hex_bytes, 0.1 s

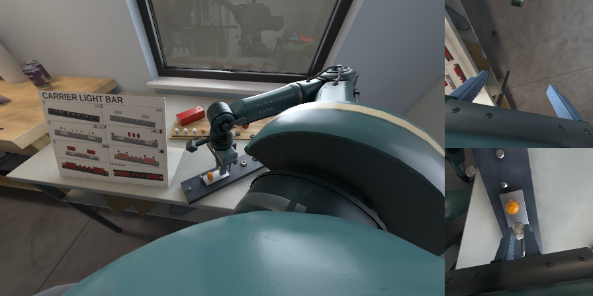R -3 419 307, 0 100 0, -49 0 87, 18. L -498 189 20, 0 100 0, -62 0 -78, 110. Base. Head -52 46. Camera 474, 0 72 70, 100 0 0

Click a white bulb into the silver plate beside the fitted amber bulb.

80080086A800800800E74800800800800800800000800800800800800
